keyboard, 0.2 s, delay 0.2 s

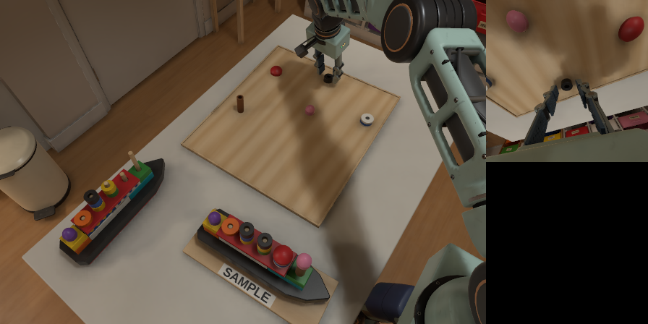R 233 721 791, 21 96 20, -71 1 70, 44. Base. Camera 767, -2 83 55, 100 2 0

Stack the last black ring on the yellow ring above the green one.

> a1 f1
